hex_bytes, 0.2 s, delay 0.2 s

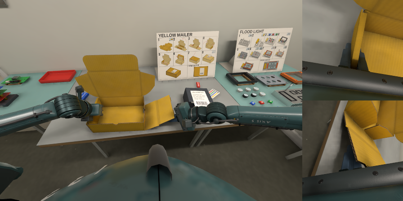R 68 426 295, -76 59 29, -41 -77 49, 0. L -266 436 341, -3 84 54, 100 0 5, 9. Base. Head 3 46. Camera 1262, 0 72 70, 100 0 0

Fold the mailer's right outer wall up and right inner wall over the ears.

8168C581B8488D26A3FFC800800800800800800FFF800800800800800
